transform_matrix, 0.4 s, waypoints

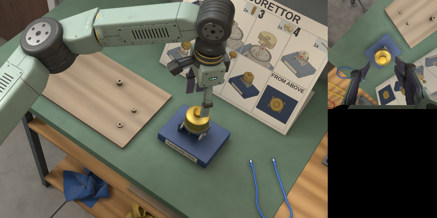R 618 -426 174, 0 0 -100, 85 52 0, 64. Base. Camera -55 -486 1014, 59 12 -80, 29 -96 6
matrix: -0.522 0.853 -0.003 0.618 0.853 0.522 -0.002 -0.426 0.000 -0.004 -1.000 0.174; gripper: 0.064
base: 0.000 0.000 0.000

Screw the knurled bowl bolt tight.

matrix: -0.522 0.853 -0.003 0.598 0.853 0.522 -0.001 -0.409 0.001 -0.003 -1.000 0.232; gripper: 0.082
